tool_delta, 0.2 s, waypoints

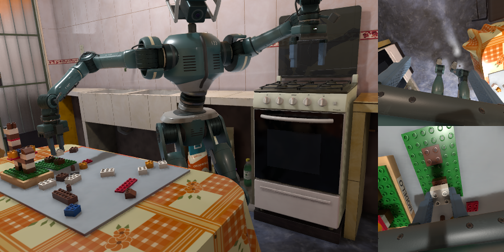R -573 337 1116, 2 100 -1, 50 0 87, 30. L 401 35 972, 0 100 0, -93 0 -37, 110. Base. Camera 411, -1 23 97, 100 6 0

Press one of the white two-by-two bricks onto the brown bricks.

R501500507500500500470 L500500502
